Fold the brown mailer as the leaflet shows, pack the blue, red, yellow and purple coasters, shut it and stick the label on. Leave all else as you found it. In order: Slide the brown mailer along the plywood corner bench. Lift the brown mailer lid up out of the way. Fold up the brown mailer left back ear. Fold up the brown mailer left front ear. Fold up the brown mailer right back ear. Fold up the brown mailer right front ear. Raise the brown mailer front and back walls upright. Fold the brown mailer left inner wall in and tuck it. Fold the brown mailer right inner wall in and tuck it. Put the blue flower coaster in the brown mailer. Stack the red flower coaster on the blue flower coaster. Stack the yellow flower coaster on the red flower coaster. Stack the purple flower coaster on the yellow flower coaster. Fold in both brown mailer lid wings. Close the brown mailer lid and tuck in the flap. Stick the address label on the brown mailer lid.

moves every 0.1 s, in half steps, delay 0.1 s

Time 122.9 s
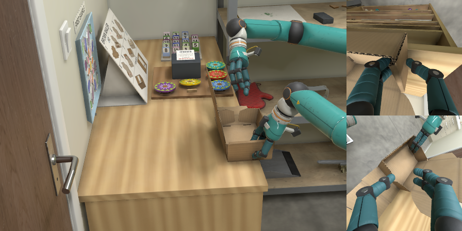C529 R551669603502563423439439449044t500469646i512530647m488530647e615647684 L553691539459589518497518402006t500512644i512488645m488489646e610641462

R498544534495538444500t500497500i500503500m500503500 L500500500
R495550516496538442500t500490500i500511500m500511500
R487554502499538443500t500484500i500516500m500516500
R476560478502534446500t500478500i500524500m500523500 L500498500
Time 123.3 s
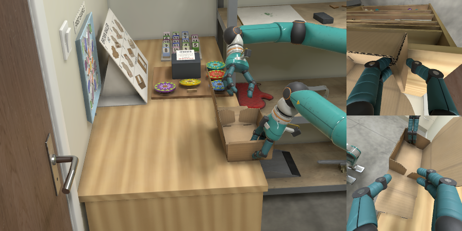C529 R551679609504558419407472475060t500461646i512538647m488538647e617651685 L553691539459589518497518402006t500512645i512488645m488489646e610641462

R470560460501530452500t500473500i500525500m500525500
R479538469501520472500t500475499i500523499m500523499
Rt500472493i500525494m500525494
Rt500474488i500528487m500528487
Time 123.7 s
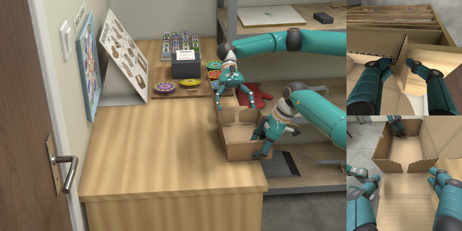C529 R546689604506557418400500493120t500430646i512567647m488567647e612655680 L553691539459589518497518402006t500512645i512488645m488489646e610641462

Rt500481489m500521489
Ri500513492
hold
Rt500497498
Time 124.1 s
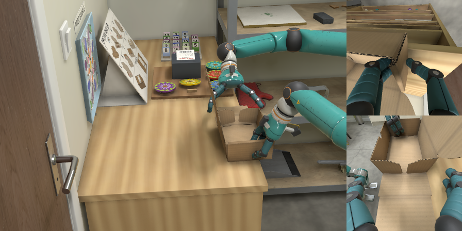C529 R546688604506557418400500493126t500409635i512590636m488590636e612655680 L553691539459589518497518402006t500512645i512488645m488489646e610641462

Rt500500499
R499502496
R501504482e496498495
R503508465t500499500e493498490
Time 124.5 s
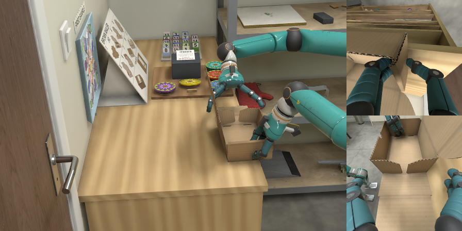C529 R546689603505557418400499493126t500407633i512592635m488591635e612655680 L553691539459589518497518402006t500512645i512488645m488489646e610641462

R504510459497500500500t500502502i500497502m500498502
R504512459t500501501i500499500m500501500
R506512458m500501500
R505510461498502501500t500504503i500497503m500495503
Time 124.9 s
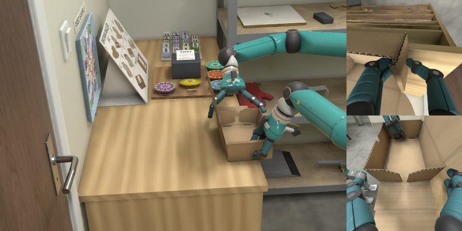C529 R547691595506556418400500493126t500408634i512590636m488591636e610656677 L553691539459589518497518402006t500512645i512488645m488489646e610641462

R503506478t500511508i500490508m500486509
Rt500511508i500498502m500486509
R501500502t500512507i500502498m500488507 Lt500495498i500502499
R501500502t500499500i500503497m500488505
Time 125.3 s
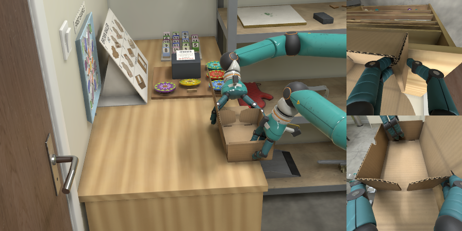C529 R547692590504556417400499494126t500416641i512589638m488580643e609657676 L554691539459590518497518402006t500513645i512489645m488490646e611641462

R500500503t500503501i500492504m500497501 L500500503
R498498504t500512505i500483509m500490504
R499498506t500524508i500478510m500485505
R501498504t500525508i500481508m500481506
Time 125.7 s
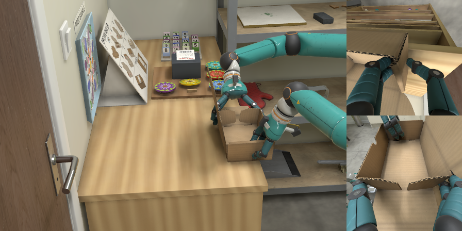C529 R547692591505556417400499494126t500420642i512582641m488577644e610657677 L553691539459589518497518402006t500512645i512489645m488490646e610641462

R500500503t500522507i500486506m500480506
Rt500524507i500485506m500475507
Rt500525507
Ri500486506
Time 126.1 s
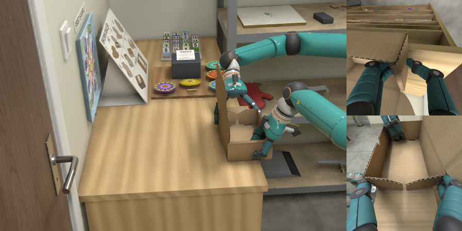C529 R547692592505555417400499494126t500426645i512575644m488573646e610657677 L553691539459589518497518402006t500512645i512488645m488489646e610641462

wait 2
L500500500t500493498i500504499m500506498
L500502500t500486494i500510497m500511495
L500504500t500479490i500515494m500516492
Lt500480489
Ri500486505m500474506 Lt500480489i500515493m500517492
R500502503t500519505i500490504m500481505
R501496517t500506502i500497501m500494502
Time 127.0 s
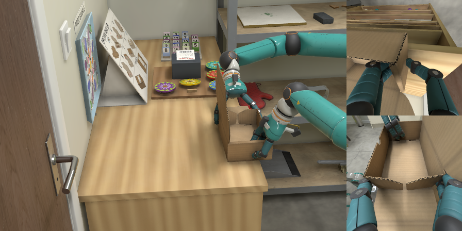C529 R547691592505555417400499493126t500425645i512577644m488573646e610657677 L553691539459589518497518402003t500510644i512489645m488490646e610641462

R501486537503500500500t500499500i500501500m500501500 Lt500481490
R504470565504498505500t500498499i500502499m500502499e521474531 L499504496500500500500
R511456580502492513500t500504501i500502499m500496501e532466541
R521450570501482527500t500511504i500496502m500491503
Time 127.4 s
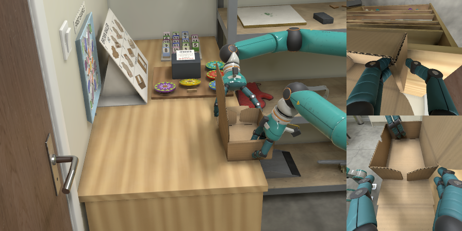C529 R549686604505557418401495491126t500425645i512578644m488574646e614653683 L553692539459589519496519402003t500510644i512489645m488489646e610642462

R524444552500474540500t500517505i500491504m500486504
R520446523502468549500t500505500i500496503m500494500
R512450499503464553500t500505497i500490501m500493498
R504454479504462555500i500488500m500495498
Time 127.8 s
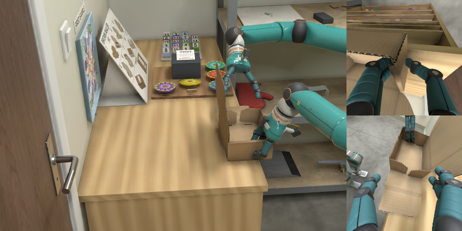C529 R553674610503560420413462468113t500437647i512571647m488562648e619649688 L554692539459589519496519402003t500510644i512489645m488489646e611642462

R500460467504462555500t500505498m500492499e483486485
R497472457506464551500t500506499i500490499m500490499
R494482449508466547500t500507500i500489500m500489500
R489488443510468543500t500506500i500488500m500489500
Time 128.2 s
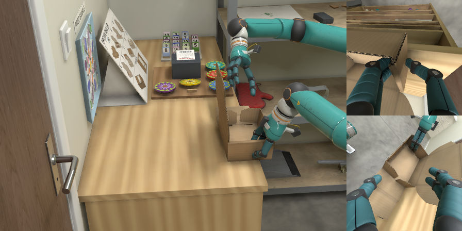C529 R552668601501564423446436445093t500444645i512556647m488551647e614647683 L554692539459589519496519402003t500510644i512489645m488489646e611641462

R487492440512468542500t500506500i500488500m500488500
R488496438512470539500t500507500i500488500m500488500
R487498437513472538500t500501500i500495500m500495500
R485502434515474533500t500501500i500495500m500495500e466486448
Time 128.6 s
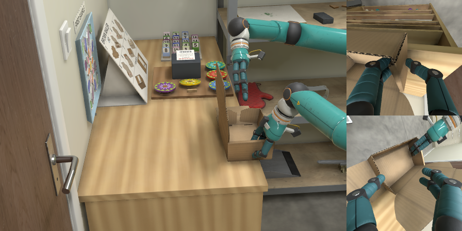C529 R549667588498571430482431430074t500450646i512543647m488539647e606646673 L554692539459589519496519402003t500510644i512489645m488489646e611641462

R482506431518478527500t500502500i500495500m500495500e464480439
R480508427520484520500t500505500 Lt500482491i500516493m500519491
R477512427523488517500t500506500i500495500m500495500
R480514427524490515500t500506500i500495500m500495500
